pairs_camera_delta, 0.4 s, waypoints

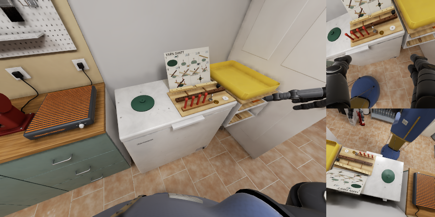R 501 -30 442, -29 16 94, 96 12 27, 151, tips 0 -87 178, 15 86 179, -15 86 179. Base. Head -4 46. Camera 574, -1 -69 -72

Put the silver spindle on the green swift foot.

position x=-15 y=-14 z=+21 rotation rx=-5.3 ry=+5.5 rz=+3.8 grip=-5 thumb thumb_x=+0 thumb_y=+2 thumb_z=-1 index index_x=+0 index_y=-3 index_z=-1 middle middle_x=+0 middle_y=-3 middle_z=-1 | base forward=+0 left=+1 turn_left=+0.0
